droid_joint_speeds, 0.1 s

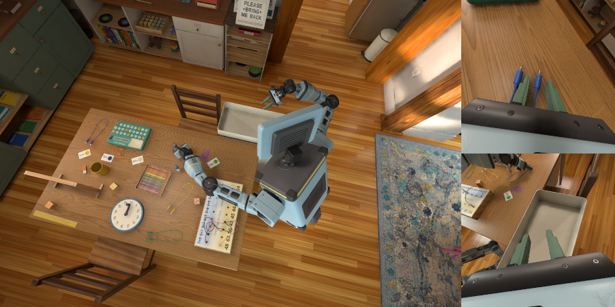R joints 126 82 -76 115 -62 65 -27, 485 -311 278, 36 61 -71, 86 -51 0, 32. L joints 109 22 -97 40 71 -31 29, 823 269 16, 71 -5 -70, -7 -100 0, 32. Torso joints 332. Base. Camera 189 460 1417, 20 -28 -94, -76 -65 4

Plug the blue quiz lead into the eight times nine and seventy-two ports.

[0.00, 0.00, 0.00, 0.00, 0.00, 0.00, 0.00, 0.71, 0.01, 0.02, -0.02, 0.05, -0.06, 0.01, 0.08, 1.00, 0.000, 0.000, 0.000, 0.00]
